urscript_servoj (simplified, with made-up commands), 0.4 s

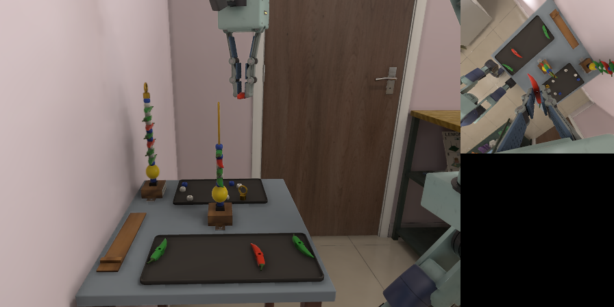R joints 34 21 12 78 -4 82 -82, 488 -220 1091, 0 0 -100, 87 -50 0, 14. Torso joints 286. Camera 598 501 1170, -10 -95 -30, -99 11 0
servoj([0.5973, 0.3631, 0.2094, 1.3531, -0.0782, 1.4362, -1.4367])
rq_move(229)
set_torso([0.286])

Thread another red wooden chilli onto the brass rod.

servoj([0.5895, 0.4827, 0.2586, 1.1626, -0.1231, 1.5111, -1.6983])
rq_move(238)
